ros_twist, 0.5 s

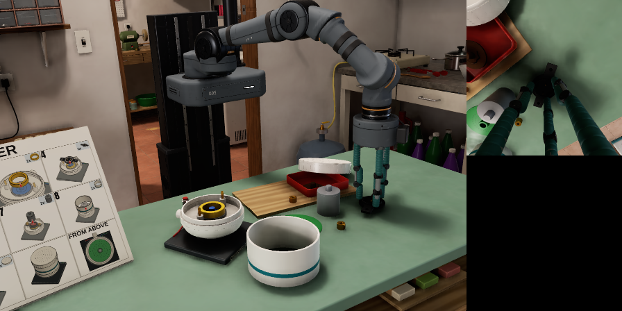R 671 146 33, 0 0 -100, -3 100 0, 45. Camera 1381 -588 499, -84 43 -33, 47 88 -6

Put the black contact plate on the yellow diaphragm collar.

twist: {linear: {x: -0.028, y: -0.147, z: 0.178}, angular: {x: -0.01, y: -0.01, z: 0.00}}
gripper: {position: 0.034}
